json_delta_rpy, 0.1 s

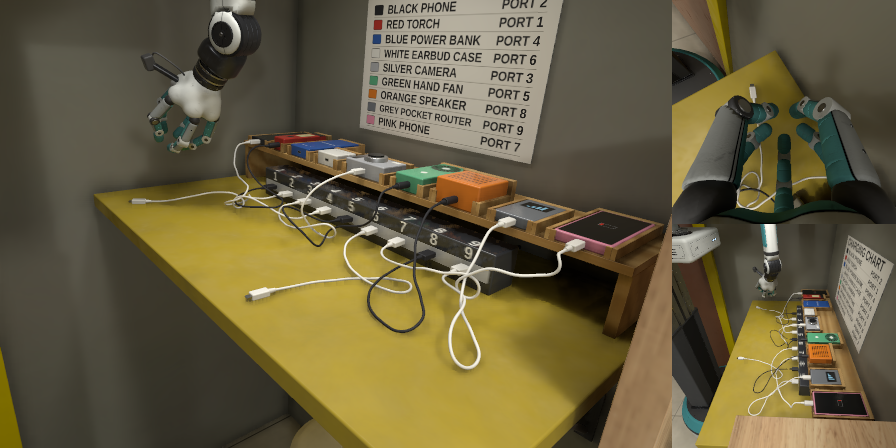R 378 229 133, -25 59 -77, 97 16 -19, 33, tips 0 -24 146, 23 -7 146, 15 20 146, -14 20 146, -23 -7 146. Base. Camera 27 -681 300, 62 71 -34, 77 -64 5

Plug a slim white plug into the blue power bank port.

{"arm": {"position": {"x": -5.8, "y": 1.0, "z": -4.9}, "rotation": {"roll": -0.1, "pitch": 0.0, "yaw": 4.3}}}
